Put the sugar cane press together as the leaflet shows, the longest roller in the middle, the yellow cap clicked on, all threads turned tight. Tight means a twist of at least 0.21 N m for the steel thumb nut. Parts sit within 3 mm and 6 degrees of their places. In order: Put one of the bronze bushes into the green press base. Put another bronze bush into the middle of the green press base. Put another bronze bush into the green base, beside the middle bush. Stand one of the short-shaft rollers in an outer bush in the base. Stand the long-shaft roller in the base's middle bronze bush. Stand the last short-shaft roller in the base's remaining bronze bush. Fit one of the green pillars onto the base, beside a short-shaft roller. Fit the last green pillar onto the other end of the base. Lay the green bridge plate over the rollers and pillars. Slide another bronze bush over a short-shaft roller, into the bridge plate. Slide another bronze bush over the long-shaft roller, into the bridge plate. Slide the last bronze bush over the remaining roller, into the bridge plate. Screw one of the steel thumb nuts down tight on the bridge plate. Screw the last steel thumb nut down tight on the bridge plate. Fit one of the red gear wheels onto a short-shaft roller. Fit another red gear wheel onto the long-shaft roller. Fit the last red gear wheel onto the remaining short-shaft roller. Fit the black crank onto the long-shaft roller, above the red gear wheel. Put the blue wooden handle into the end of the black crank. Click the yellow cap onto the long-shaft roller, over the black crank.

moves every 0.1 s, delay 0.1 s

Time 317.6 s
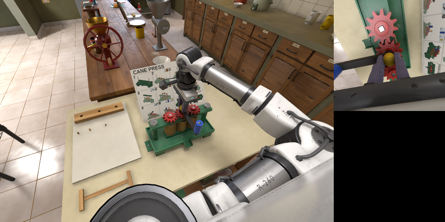C549 R518616356499600501461499592022e575567285 E478549

hold
hold
hold
R501501500
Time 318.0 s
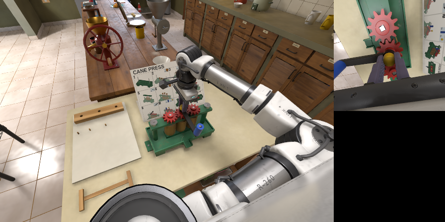C549 R518615355499600501461499592022e575566286 E478549

R501499500
R500494500
R501490500
R505489502
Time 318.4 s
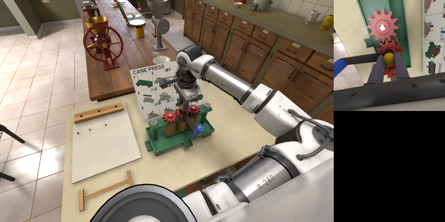C549 R519614355500600500461500592022e575566286 E478549

R509492504
R508496504
hold
hold
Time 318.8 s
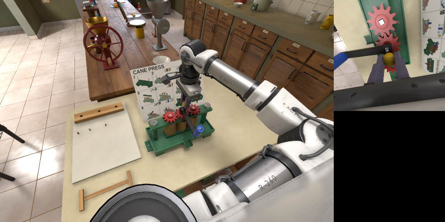C549 R521611356499600500461500592022e575564285 E478549

hold
R495502496
R490504494
R491505495
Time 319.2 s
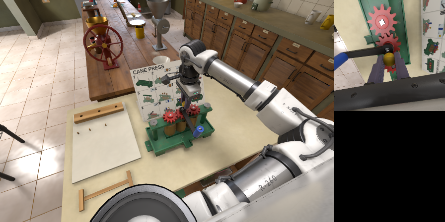C549 R520611356500600500461500592022e575564285 E478549

R496504498
R500504500
R501504500
R500504500
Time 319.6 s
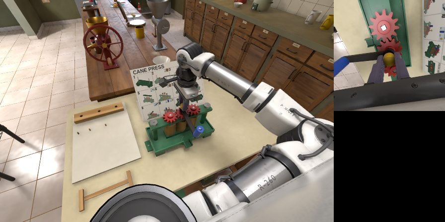C549 R519613355500600500461500592022e575565285 E478549

R500504500
R500503500
R500504500
R500505501
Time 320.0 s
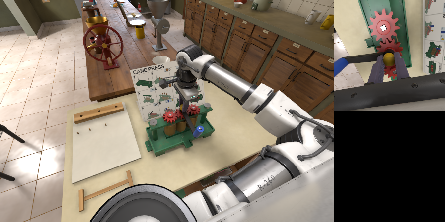C549 R519614355500600500461500592022e575566285 E478549

R500506501
R500508501
R500510500
R500509500
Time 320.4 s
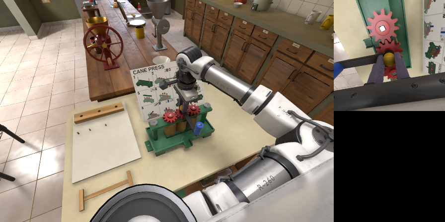C549 R518616356499600501461499592022e575566285 E478549

R501512499
R501514499
R501517499
R501519499
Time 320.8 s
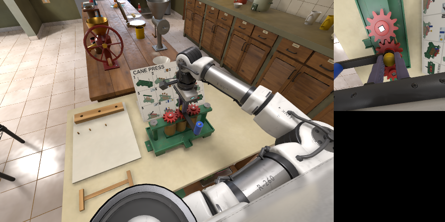C549 R518616356499600502461498592022e575567286 E478549

R501521499
hold
hold
R501513499
